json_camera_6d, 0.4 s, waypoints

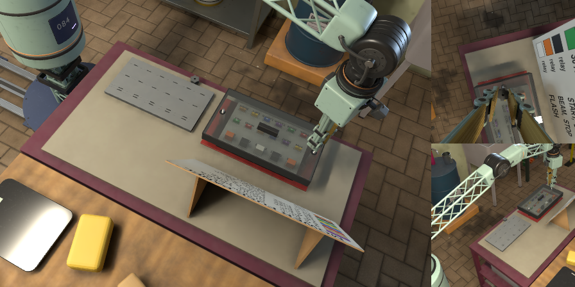R 273 -11 953, -7 49 87, -74 56 -37, 25. Base. Camera 1800, 8 -49 -87
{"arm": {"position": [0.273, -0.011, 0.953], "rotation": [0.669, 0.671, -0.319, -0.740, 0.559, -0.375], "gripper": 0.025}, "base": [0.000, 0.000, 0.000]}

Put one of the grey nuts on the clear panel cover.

{"arm": {"position": [0.277, -0.002, 0.959], "rotation": [0.669, 0.670, -0.320, -0.740, 0.559, -0.374], "gripper": 0.000}, "base": [0.000, 0.000, 0.000]}
